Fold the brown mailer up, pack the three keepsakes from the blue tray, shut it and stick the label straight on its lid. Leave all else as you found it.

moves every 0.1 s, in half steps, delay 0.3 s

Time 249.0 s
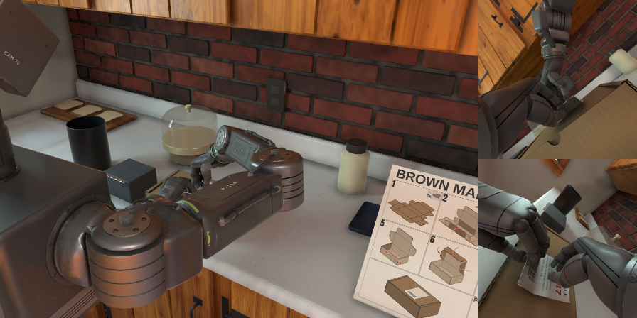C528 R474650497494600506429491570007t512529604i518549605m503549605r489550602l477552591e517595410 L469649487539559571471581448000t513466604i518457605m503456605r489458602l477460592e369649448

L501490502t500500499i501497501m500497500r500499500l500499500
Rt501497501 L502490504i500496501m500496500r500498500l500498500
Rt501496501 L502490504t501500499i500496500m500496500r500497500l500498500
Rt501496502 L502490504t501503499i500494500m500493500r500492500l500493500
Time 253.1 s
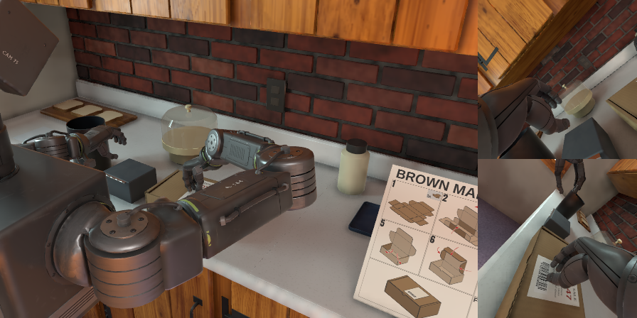C528 R469647487494600506429491570009t513528605i518549605m503549605r489550602l477552591e522590405 L414624511531578555462563432030t512482604i518439605m503440605r489439602l477437592e317605450

R501522497 L415492583486486507500
R501504497 L418506586486482507500
R501478497 L419514587486482507500
R517458489500504500500t500492500i500507500m500507500r500507500l500507500 L420516589486482507500
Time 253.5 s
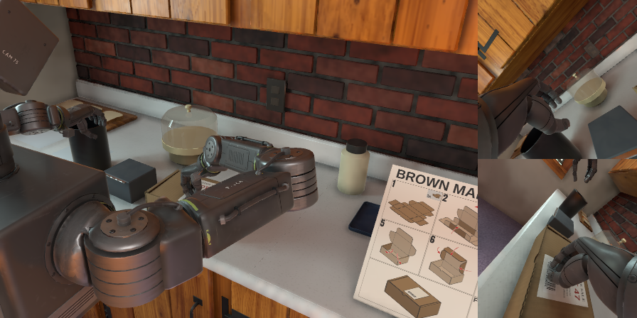C528 R469651487494600506429491570008t513529604i518549605m503549605r489550602l477552591e522592405 L397617525525585547461553425030t512482604i518439605m503440605r489439602l477437592e313596447

R545446474501510502500t500488500i500511500m500511500r500511500l500510500e534464462 L419516587486480507500e515512515
R571448459504516503500t500490500l500510500e550464440 L436512567489484506500e525516526
R585450451504520503500e552468430 L463504537493490504500
R589452449504520503500e548474428
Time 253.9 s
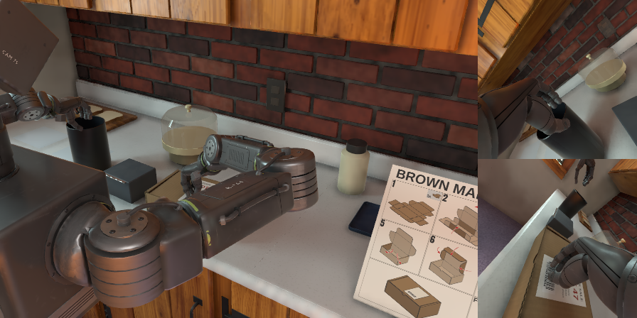C528 R471647487494600506430492571014t512526604i518552605m503553605r489553602l477555592e525588402 L382620542517590541468545416030t512482604i518439605m503440605r489439602l477437592e315597450

R589454449502520504500e545480422
R587454450502520504500e540478421
R586452453504522503500
R570462461503518501500
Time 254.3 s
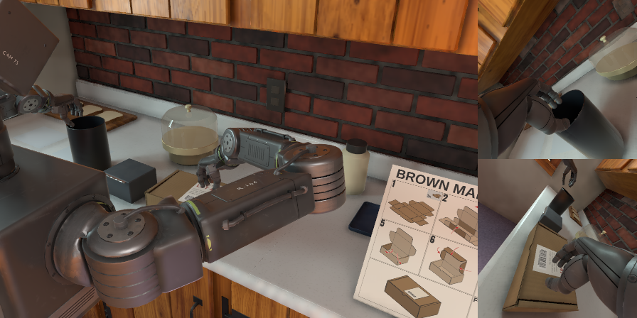C528 R485639479493599509439489578029t512518604i518560605m503560605r489561602l477563592e534583389 L375621549513592538472540413030t512482604i518439605m503440605r489439602l477437592e317599452

R542476476
hold
R503498496
hold
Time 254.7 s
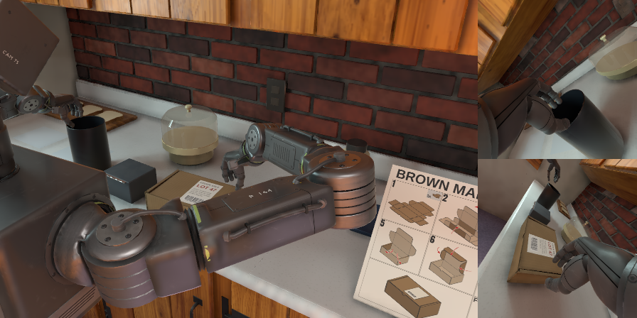C528 R499631471493599512449486585030t512518604i518560605m503560605r489561602l477563592e539580377 L375621549513592538472540413030t512482604i518439605m503440605r489439602l477437592e317599452

hold
hold
hold
hold
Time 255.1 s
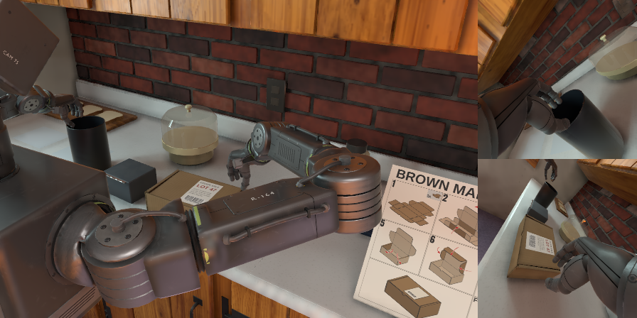C528 R500631471493599512449486585030t512518604i518560605m503560605r489561602l477563592e539580376 L375621549513592538472540413030t512482604i518439605m503440605r489439602l477437592e317599452

R501500497 L500498496
R503500496 L502496495
R503500496
hold
L500498496
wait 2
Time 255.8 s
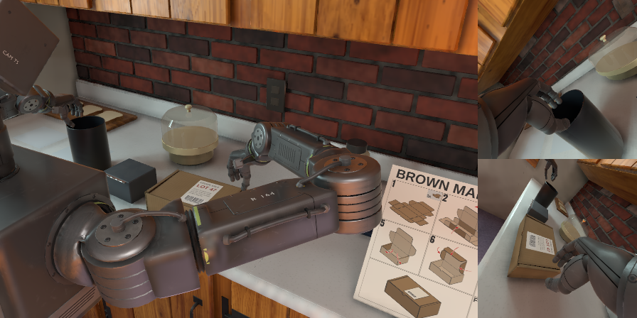C528 R500631471493599512449486585030t512518604i518560605m503560605r489561602l477563592e539580376 L375621548513592538472540413030t512482604i518439605m503440605r489439602l477437592e317599452

R517494455499512503500t500495500i500506500m500505500r500505500l500505500 L501522497
R537490411498522505500 L499544498
R550486379498530505500 L498556496
R552486371498530505500 L499554494
R552486371498530505500 L500548496
R551488374497532506500 L499540498t500496500i500501500m500503500r500503500l500501500
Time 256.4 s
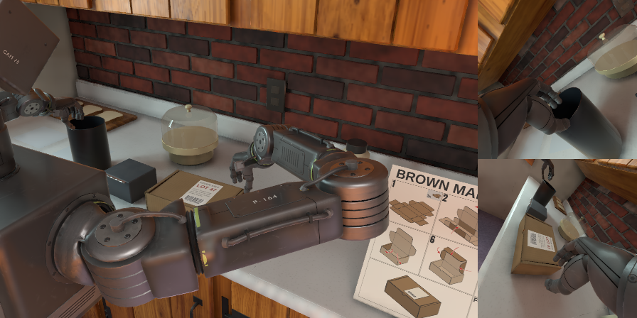C528 R504630462493599512457486589038t512514604i518565605m503564605r489565602l477567592e543580363 L375626549513592538472540413030t512482604i518439605m503440605r489439602l477437592e317600451

R554488379497532506500 L500524500t500494500i500504500m500505500r500506500l500504500
R556490383497532506500t500497500i500503500m500503500r500503500l500503500 L499510498
R562492389498528505500t500495500i500505500m500505500r500505500l501503500 Lt500495500i500503500m500505500r500506500l500504500
R565494396498526505500m500505500 Lt500496500i500503500m500505500r500506500l500506500
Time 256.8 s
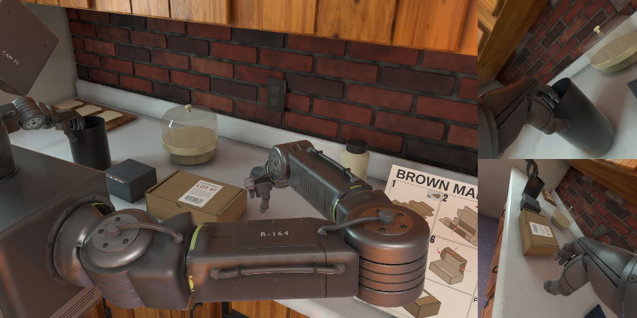C528 R512628442492599513473485595040t512513604i518566605m503565605r489566602l477567592e543583343 L375634548513592538472540413029t513481604i518440605m503440605r489440602l477437592e317602451

R572496404498524505500l500502500e451542402 Lt500496500i500503500m500505500r500506500
R575498411498522505500l500502500 Lt500496500i500503500m500505500r500506500l500501499
R577500415498522505500 Lt500496500i500503500m500505500r500506500
R580500415498522505500l500501500 Lt500496500i500504500m500505500r500506500l500498500
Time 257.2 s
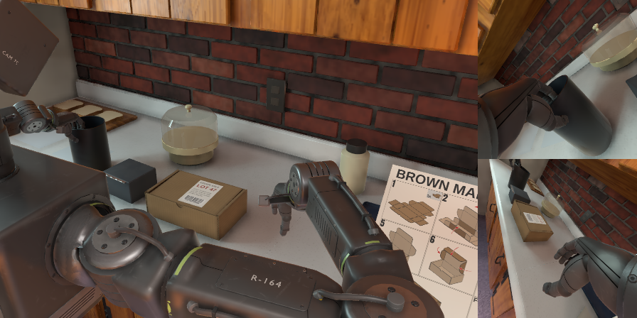C528 R525626421491599514493485599049t512509604i518570605m503570605r489570602l477570592e535591315 L375635548513592538472540413016t513474604i518444605m503447605r489448602l476443592e317602451

R580500415498522505500e455532449 Lt500496500m500505500r500505500
R581500417500522504500 Li500504500m500505500
R579500418500524504500 Lt500501500i500504501m500504500
R579500418500524504500
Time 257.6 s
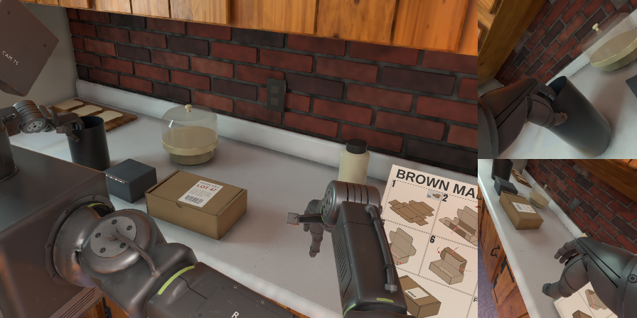C528 R539626406489598515507485599050t512508604i518571605m503571605r489571602l477573592e526597303 L375635548513592538472540413007t513470605i518448605m503453605r489456603l476443592e317602451

R578500416499524507500 Li500505500
R574498421500522504500e476516481 L499496498t500497499r501502499l501501500
R550498445499514503500 L499486498t502482493i499509496m501505497r501504498
R524498472 L499472498t504469484i499515492m501509495r501505498l501502499
